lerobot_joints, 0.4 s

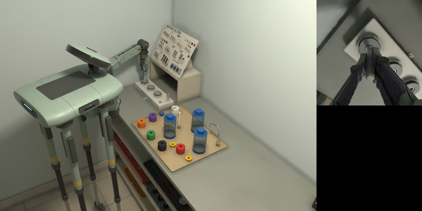R joints -61 105 79 68 -100 -105 141, 772 262 135, 1 0 -100, 50 -87 1, 9. Torso joints 609. Base. Camera -608 -1247 1243, 59 57 -57, 70 -71 0
{"j1.pos": -61.1, "j2.pos": 105.0, "j3.pos": 79.0, "j4.pos": 67.7, "j5.pos": -100.3, "j6.pos": -105.0, "j7.pos": 140.6, "grip.pos": 7, "t1.pos": 609.1, "forward.pos": 0.0, "left.pos": 0.0, "turn_left.pos": 0.0}

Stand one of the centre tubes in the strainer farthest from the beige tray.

{"j1.pos": -61.2, "j2.pos": 104.1, "j3.pos": 79.4, "j4.pos": 68.1, "j5.pos": -99.8, "j6.pos": -104.4, "j7.pos": 140.5, "grip.pos": 0, "t1.pos": 608.4, "forward.pos": -0.2, "left.pos": 0.1, "turn_left.pos": 0.0}
